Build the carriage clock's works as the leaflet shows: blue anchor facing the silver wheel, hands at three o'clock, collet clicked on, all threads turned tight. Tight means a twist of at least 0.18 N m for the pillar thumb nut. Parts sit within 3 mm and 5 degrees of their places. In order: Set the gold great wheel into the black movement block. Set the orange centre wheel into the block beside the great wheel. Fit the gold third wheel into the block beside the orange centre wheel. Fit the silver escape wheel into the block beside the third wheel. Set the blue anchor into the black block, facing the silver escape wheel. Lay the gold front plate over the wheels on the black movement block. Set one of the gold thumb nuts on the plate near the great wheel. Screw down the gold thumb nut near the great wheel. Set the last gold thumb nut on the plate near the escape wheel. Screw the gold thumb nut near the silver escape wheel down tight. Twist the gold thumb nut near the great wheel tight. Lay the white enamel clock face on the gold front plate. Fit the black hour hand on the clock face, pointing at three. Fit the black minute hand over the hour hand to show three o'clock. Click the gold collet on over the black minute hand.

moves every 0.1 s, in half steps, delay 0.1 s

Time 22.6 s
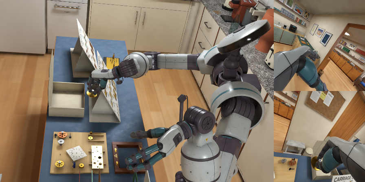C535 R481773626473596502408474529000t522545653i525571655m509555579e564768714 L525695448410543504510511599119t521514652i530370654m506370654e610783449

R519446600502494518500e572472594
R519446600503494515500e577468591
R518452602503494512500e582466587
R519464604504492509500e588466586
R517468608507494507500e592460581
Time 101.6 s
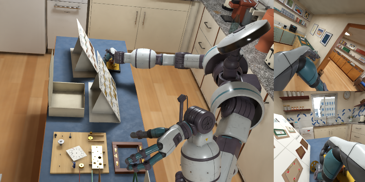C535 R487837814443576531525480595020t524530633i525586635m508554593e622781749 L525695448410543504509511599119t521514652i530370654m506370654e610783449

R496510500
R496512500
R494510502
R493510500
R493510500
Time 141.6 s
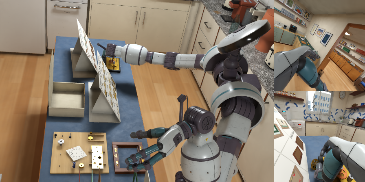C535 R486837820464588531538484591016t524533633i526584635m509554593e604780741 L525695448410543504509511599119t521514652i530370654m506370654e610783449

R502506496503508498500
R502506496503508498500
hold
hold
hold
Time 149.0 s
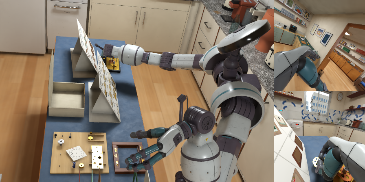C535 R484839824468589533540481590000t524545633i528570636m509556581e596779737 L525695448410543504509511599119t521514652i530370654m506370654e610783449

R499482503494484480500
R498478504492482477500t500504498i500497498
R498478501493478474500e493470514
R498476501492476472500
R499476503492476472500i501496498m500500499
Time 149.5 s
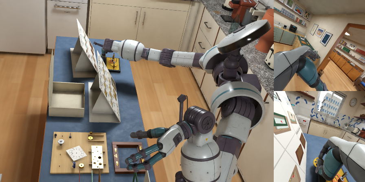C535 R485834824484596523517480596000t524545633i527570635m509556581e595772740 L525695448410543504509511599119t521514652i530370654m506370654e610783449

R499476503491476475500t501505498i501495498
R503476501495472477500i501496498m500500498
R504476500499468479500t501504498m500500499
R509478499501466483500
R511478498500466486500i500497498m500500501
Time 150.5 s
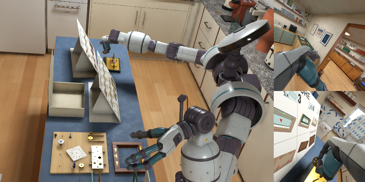C535 R489823823505598521459484590000t525545633i528570636m509555580e606766750 L525695448410543504510511599119t521514652i530370654m506370654e610783449

R516486495502464492500t501506497m500500499
R522492493500462496500i501493496e558476534
R525496494499462498500t501507497
R529500493497462499500
R528502492498464501500
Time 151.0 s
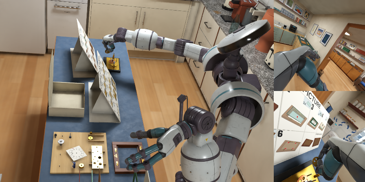C535 R494821821503597524428486568000t525545633i527570636m509556579e622760759 L525695448410543504510511599119t521514652i530370654m506370654e610783449

R525500494498468501500
R522500493498470501500
R517500494497474502500
R514500496497480502500
R512502497497484499500
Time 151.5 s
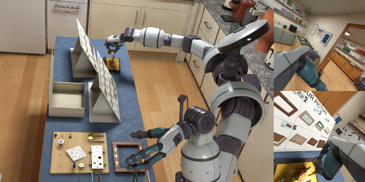C535 R499821820497597524413485548000t525545633i527570636m509556579e633754763 L525695448410543504510511599119t521514652i530370654m506370654e610783449

R508500497497488499500t501506497i501494496
R504500500498494501500t500504498i500496498
Rt500503498i500497498m500500501
Rm500500502
hold
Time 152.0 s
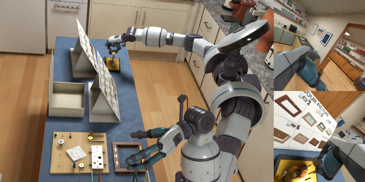C535 R500821819495597523411485543000t524545633i527570636m509556579e635752764 L525695448410543504509511599119t521514652i530370654m506370654e610783449

Rm500500502
R500502500497500499500
R501502502496500500500
R501502502492500503500
R501502502486500504500
R502502503482500505500
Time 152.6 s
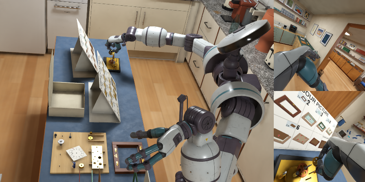C535 R500822819494598519411487544000t524545633i527570636m509555581e634753764 L525695448410543504509511599119t521514652i530370654m506370654e610783449

R503502505478500507500
R502504503477500508500
R503506505475500509500
R502506506474500507500
R502506506474500507500
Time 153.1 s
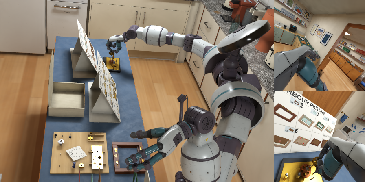C535 R501823819489599501412490546000t524545633i527570636m509555581e633754763 L525695448410543504509511599119t521514652i530370654m506370654e610783449

R501506502474500507500i501496498
R502506503477500508500t501503499i501497498
R502504503480500506500i501496498
R501506502483500504500
R499502503489500502500
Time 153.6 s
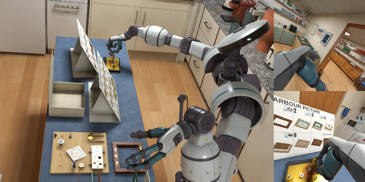C535 R501824820483596479412495547000t525545633i528570635m509555581e629758761 L525695448410543504509511599119t521514652i530370654m506370654e610783449

R500502500494500502500i500497498
hold
hold
R501498502
hold
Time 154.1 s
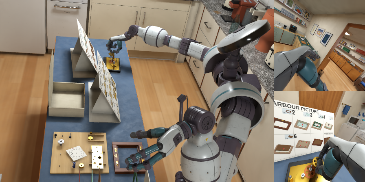C535 R501825819482595474412497547000t525545634i527569635m509555581e627760760 L525695448410543504509511599119t521514652i530370654m506370654e610783449

hold
hold
R498502501
R497504499498500497500
R497506499497500495500
R496506500500500496500
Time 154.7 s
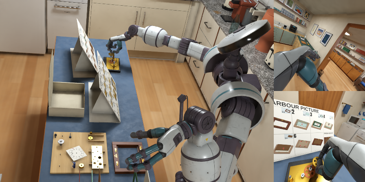C535 R501825820484595473412499548000t525545634i527569635m509555581e625760760 L525695448410543504509511599119t521514652i530370654m506370654e610783449

R497506499501500497500
R499506498
R500500500
R500498500
hold
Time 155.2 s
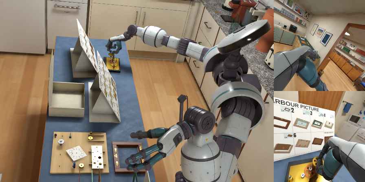C535 R500826820485595473412500548000t525545634i527569635m509555581e624760759 L525695448410543504509511599119t521514652i530370654m506370654e610783449

hold
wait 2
R500500500
R499502498501500497500
R499504498
hold
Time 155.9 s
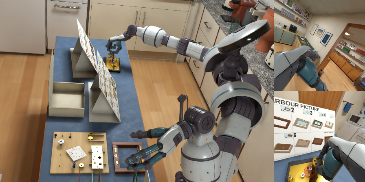C535 R500826819486595473412501548000t525545634i527569635m509555581e624760759 L525695448410543504509511599119t521514652i530370654m506370654e610783449

R500504500
R500504500
R500504500
R501502502
hold
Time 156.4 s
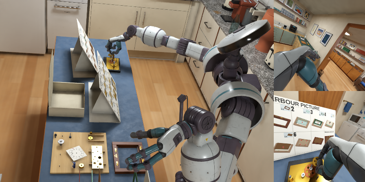C535 R500827819486595473412501547000t525545634i527569635m509555581e623760759 L525695448410543504509511599119t521514652i530370654m506370654e610783449

hold
R500500500
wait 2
R500502500
R500504500
R500506500
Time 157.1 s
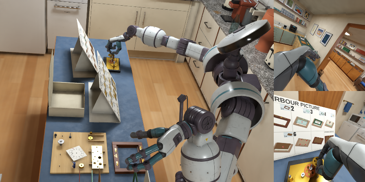C535 R500827819486595473412501548000t525545634i527569635m509555581e623760759 L525695448410543504509511599119t521514652i530370654m506370654e610783449

R500506500
R500508500
R500510500
R500512500
R500510500
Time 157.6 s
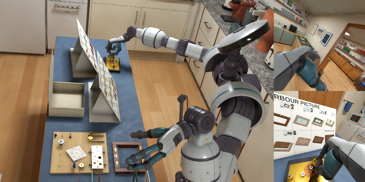C535 R500830819486595473412501548000t525545634i527569635m509555581e623761758 L525695448410543504509511599119t521514652i530370654m506370654e610783449

R500510500
R500510500t500504498i501498500
R500512500
R500512500
R500508500i500497498
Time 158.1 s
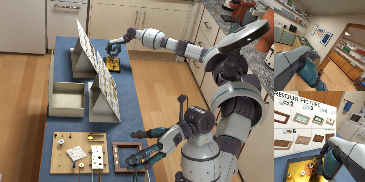C535 R500832820486595473412501548000t525545633i528570636m509555581e622763758 L525695448410543504509511599119t521514652i530370654m506370654e610783449

hold
R500502500
hold
hold
Rt500502499i500498499
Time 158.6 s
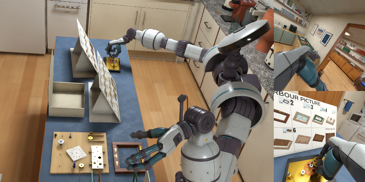C535 R500833820486595473412501548000t524545633i527570636m509555581e621763757 L525695448410543504509511599119t521514652i530370654m506370654e610783449

Rt501500500i500500501
Rt500499500i500501500
hold
Rt500498500i500502500m500500501
Rt499495500i499506500m500499505
Rt500496500m500499508
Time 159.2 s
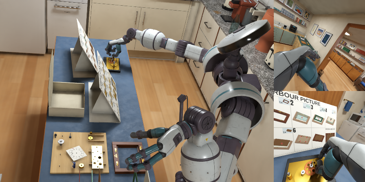C535 R500833820486595473412501548000t525544633i527571636m509555582e621763757 L525695448410543504509511599119t521514652i530370654m506370654e610783449

Rm500499508
Rt500499500m500500506
hold
Rm500500502
hold
R500490500
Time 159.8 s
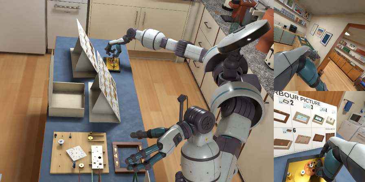C535 R500833820486595473412501548005t524540633i526576636m509554592e621763757 L525695448410543504509511599119t521514652i530370654m506370654e610783449

R500470500
R501452502505500497500
R501444502513500494500
R503444505518500491500
R504448507523500488500
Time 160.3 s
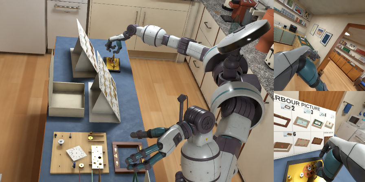C535 R501824820489597479412500548005t524540633i526576636m509554592e625759760 L525695448410543504509511599119t521514652i530370654m506370654e610783449

R504460509523500488500
R503472508519500488500
R502484503512500492500
hold
R501498502
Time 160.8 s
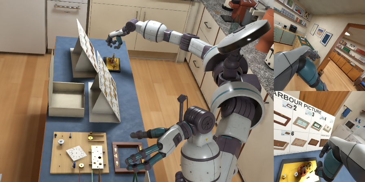C535 R502816822497600495412500548005t524540633i526576636m509554592e628752763 L525695448410543504509511599119t521514652i530370654m506370654e610783449

hold
hold
Rt500499501i499502502
Rt500491510i497512512
Rt501477519i496532519
Rt500461518i496544514
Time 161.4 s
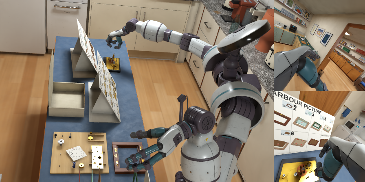C535 R502816823497600495412500548014t524535640i524584645m509554592e628752763 L525695448410543504509511599119t521514652i530370654m506370654e610783449

Rt499460509i499537504
Rt498470500i500518498
Rt497485498i500507498
Rt498493498i500503499
hold
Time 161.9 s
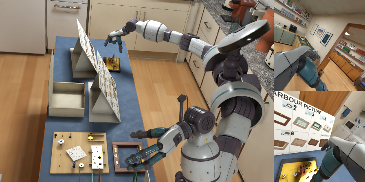C535 R502816823497600495412500548083t522487652i522628653m509554592e628752763 L525695448410543504509511599119t521514652i530370654m506370654e610783449

hold
hold
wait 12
R500496500t500504501i500496501
R501472497t500507502i500490502
R501446487t500510502i500488502
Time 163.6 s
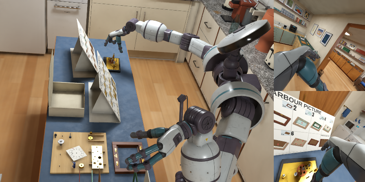C535 R502814822498600495412500548080t521489652i522625654m509554592e628752763 L525695448410543504509511599119t521514652i530370654m506370654e610783449

R507434455505498504500t500511501i500488501e551454520
R513442420507494507500t500510500i500489500e574440526
R517446401508494509500i500489500
R517452394506494510500t500503499i500490500
R516454392506492510500t500505500i500490500
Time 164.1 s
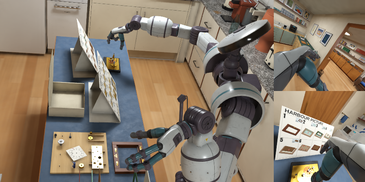C535 R505800807492600501411493545058t521502653i522608655m509554592e641740768 L525695448410543504509511599119t521514652i530370654m506370654e610783449

R516456392506492510500t500509500i500490500
R516456392506492510500t500510500i500489500
R517454394506494510500t500510500i500490500
R517454394505494508500t500510500i500495500
R516454395505494508500t500510500i500496500
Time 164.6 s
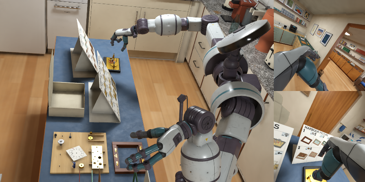C535 R509787777482598508410480539036t521516654i522591655m509554592e656717770 L525695448410543504509511599119t521514652i530370654m506370654e610783449

R516454395506492510500t500510500
R516454395508492509500t500500499i500496499
R518456395508494509500t500503499i501493499m500500498
R517456397506494510500t500502500i500501500m500500501
R517454397506494510500t500502500i500501500m500500501
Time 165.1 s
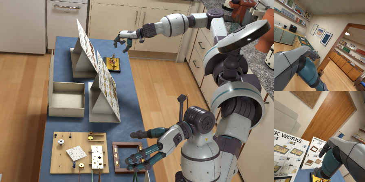C535 R514774750472595515410469532026t521524653i523586654m509554592e661707769 L525695448410543504509511599119t521514652i530370654m506370654e610783449

R516456395507492507500t500506499i500497499m500500499
R513460394507492507500t500502500i500501500m499500500
R509464395505492508500
R502470392504492507500m500500501
R498480390502490503500
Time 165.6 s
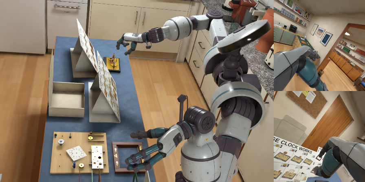C535 R517764726464592518411461525024t521527653i523588654m508554592e659711770 L525695448410543504509511599119t521514652i530370654m506370654e610783449

R491490389499488503500
R485496391498486501500e426610493
R481500389498486501500
R478502388496486500500
R479504390496486500500
